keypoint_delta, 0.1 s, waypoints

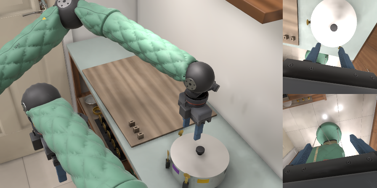R -224 714 586, 0 100 0, 45 0 -89, 110. L 165 770 759, 1 100 0, 46 0 -89, 52. Base. Camera 975, 0 63 77, 100 -1 0

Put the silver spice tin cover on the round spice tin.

R500500500500500499500500499 L467478491516500462480500534 B500500500
